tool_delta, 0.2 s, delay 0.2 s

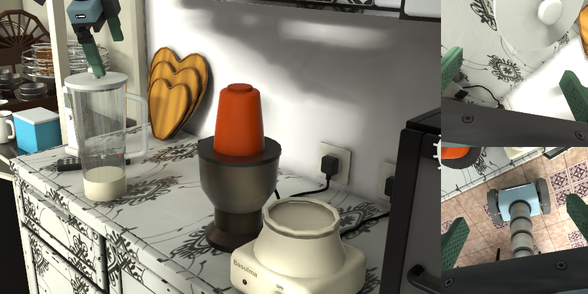R 25 27 679, 0 100 0, 53 0 -85, 110. L -215 175 979, 14 92 37, 14 -39 91, 110. Camera 505, 0 35 94, 100 0 0

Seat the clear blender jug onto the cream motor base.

R500500498 L500480502491494533500
